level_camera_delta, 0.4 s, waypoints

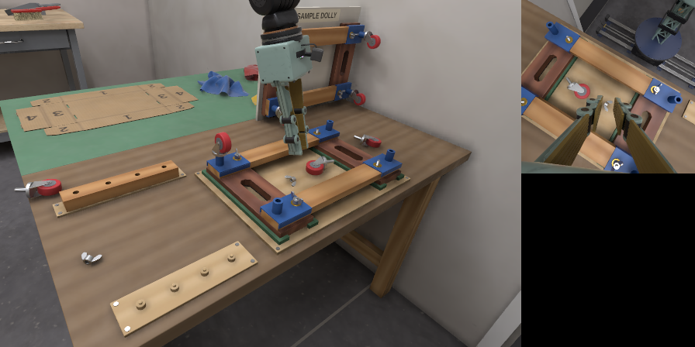R 119 367 720, 26 96 -12, -48 2 -88, 27. Base. Camera 1297, 4 54 84, 100 -7 0

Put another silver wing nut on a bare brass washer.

R504519503518541525496 B500500500
